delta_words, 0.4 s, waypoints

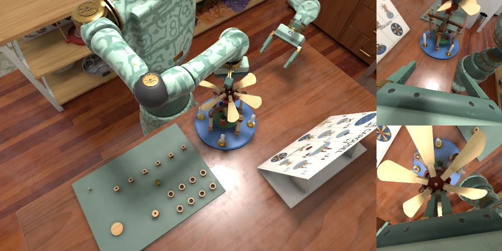R 109 766 584, 2 100 5, -100 2 -5, 11. L 314 820 752, -56 63 -54, -69 0 72, 110. Base. Camera 1765, -4 88 48, 100 5 0

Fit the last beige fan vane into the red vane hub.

R near 1 open 15 L right 0
